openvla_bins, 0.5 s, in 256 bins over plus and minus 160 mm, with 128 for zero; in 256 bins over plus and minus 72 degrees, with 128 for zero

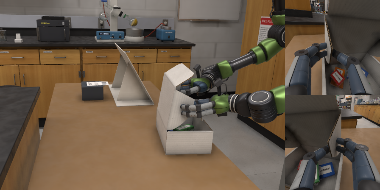R 126 -12 1105, -92 25 -30, -37 -29 88, 2, tips 0 -2 142, 12 17 146, -12 15 145. L 140 41 928, -98 12 14, 10 -28 95, 0, tips 0 -3 141, 12 -21 146, -12 -20 146. Base. Camera 464, 3 -96 -29

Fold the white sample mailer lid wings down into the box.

143 146 136 127 126 136 0 128 128 128 128 128 128 128 128 128 144 146 134 127 125 137 0 128 128 128 128 128 128 128 128 128 128 128 128
